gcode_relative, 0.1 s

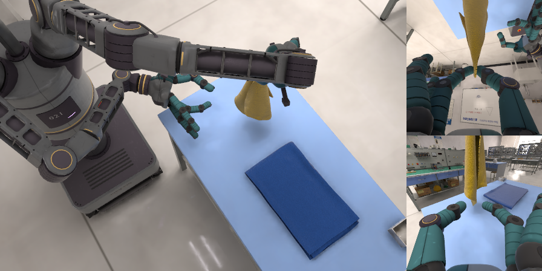R 432 540 965, 67 73 -13, 74 -67 0, 45, tips 0 -38 232, 37 164 207, 0 35 235, -37 164 206. L 568 688 1261, -57 18 -80, -29 -96 -1, 0, tips 0 17 232, 37 -124 232, 0 -11 235, -37 -124 232. Camera 1093 177 2396, -34 17 -93, 54 84 -5

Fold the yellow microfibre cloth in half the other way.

T1 G91 G1 X-0.1 Y0.1 Z0.0 A0.0 B0.0 C0.0 S45.2
T2 G91 G1 X-1.2 Y-0.2 Z0.2 A-0.3 B-1.9 C3.6 S0.0
